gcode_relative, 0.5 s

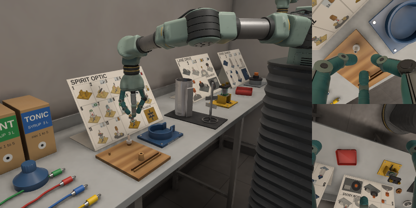R 393 -380 372, 0 0 -100, 0 100 0, 142, tips 0 -82 147, 71 41 147, -71 41 147. L 421 641 147, 0 -1 -100, 2 -100 1, 27, tips 0 22 147, 18 -11 147, -18 -11 147. Base. Camera -298 1084 458, 75 -58 -32, -61 -79 -1

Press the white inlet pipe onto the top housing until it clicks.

T1 G91 G1 X0.3 Y0.2 Z0.0
T2 G91 G1 X-1.9 Y17.5 Z-48.0 A-0.1 B0.0 C1.3 S26.6
